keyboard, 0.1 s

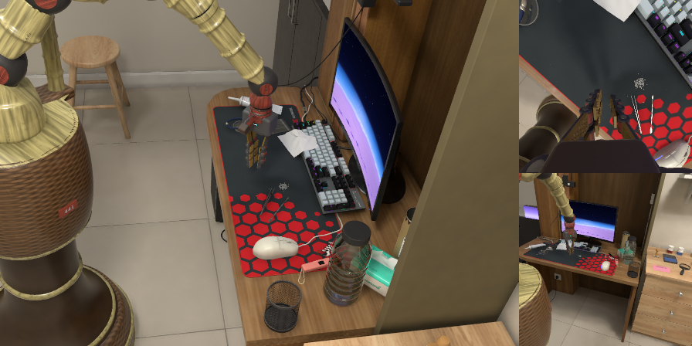R 74 1118 1373, 1 100 1, 85 0 -52, 16. Camera 1193, 5 65 76, 100 -7 0

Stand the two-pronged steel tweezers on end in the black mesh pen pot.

> d4 f2 s27 q2
